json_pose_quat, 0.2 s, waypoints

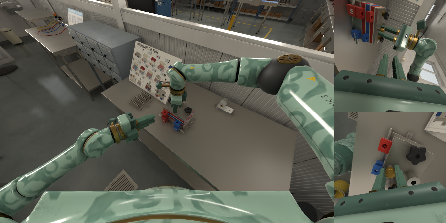R 497 -43 132, 0 0 -100, 100 -9 0, 23. L 374 64 212, 56 -81 -18, 18 -9 98, 13. Base. Head 0 52. Camera 118 1 592, 61 0 -79, 0 -100 0
{"right": {"position": [0.497, -0.043, 0.132], "rotation": [0.001, -0.739, -0.674, -0.002], "gripper": 0.023}, "left": {"position": [0.374, 0.064, 0.212], "rotation": [0.619, 0.722, 0.264, 0.161], "gripper": 0.013}, "base": [0.000, 0.000, 0.000], "head": [-0.001, 0.909]}

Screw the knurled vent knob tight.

{"right": {"position": [0.496, -0.044, 0.131], "rotation": [-0.001, -0.874, -0.486, 0.003], "gripper": 0.000}, "left": {"position": [0.374, 0.063, 0.212]}, "base": [0.000, 0.000, -0.001]}
